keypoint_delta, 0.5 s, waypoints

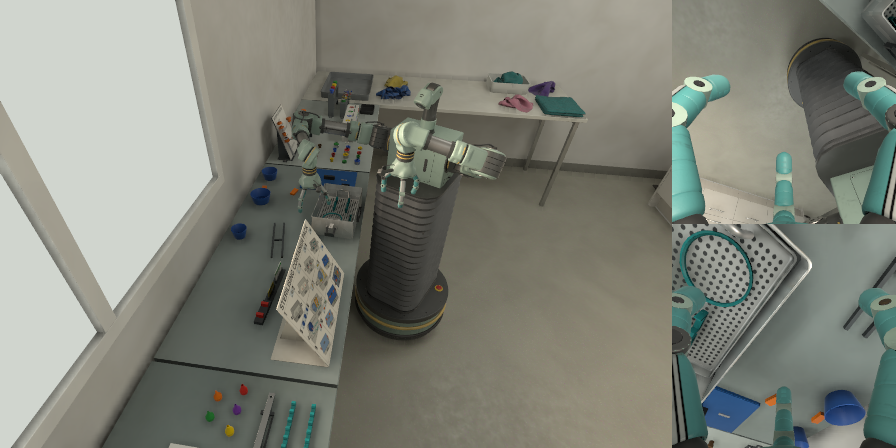R -96 1008 1418, 1 100 0, -100 1 6, 140, tips 0 -80 146, 66 38 147, -67 39 146. L 246 800 1176, 0 100 0, -82 0 57, 106, tips 0 65 147, 52 -30 147, -52 -30 147. Base. Camera 1143, 1 63 78, 100 -2 0

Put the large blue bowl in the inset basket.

R377503589445501429550498574t500512500i488493500m512493501 L500500500529500479471500520t500485500i482511500m518511500 B500500500
